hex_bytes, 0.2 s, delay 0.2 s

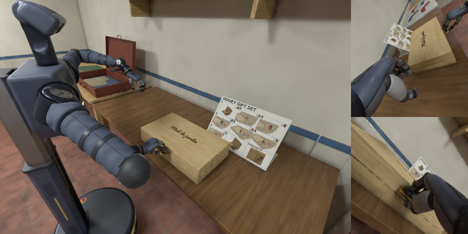R -79 629 690, 52 79 32, 50 -59 63, 9, tips 15 36 124, 20 61 126, 5 59 126, -13 59 123, -28 56 109. L -255 446 1093, 16 98 -8, -89 18 42, 42, tips 15 -19 125, 21 -75 126, 4 -75 125, -13 -76 122, -28 -78 109. Base. Camera 708, 1 51 86, 100 -2 0

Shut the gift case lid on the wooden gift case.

6DD8546F38008008009E380074F7FF80388B80B7F389F7FF7F588A7FF7FF8B0800800800800800800800905800800800800800800800800800800800800800800800800800800
